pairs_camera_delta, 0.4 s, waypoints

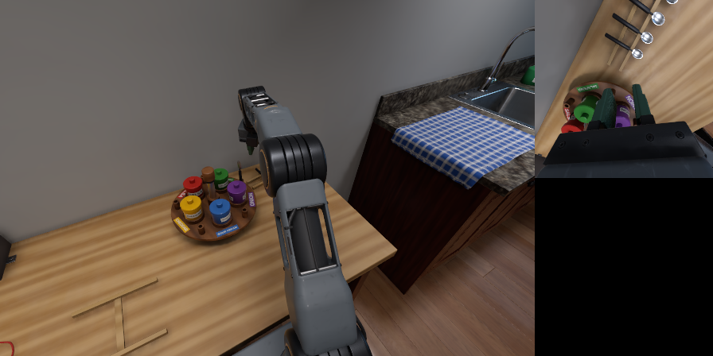R -34 -95 825, 3 63 78, 97 16 -17, 28. Base. Camera 660, 0 -75 -66

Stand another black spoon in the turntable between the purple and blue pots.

position x=+38 y=+34 z=+53 rotation rx=+12.5 ry=-23.7 rz=-20.2 | base forward=+0 left=+0 turn_left=+0.0
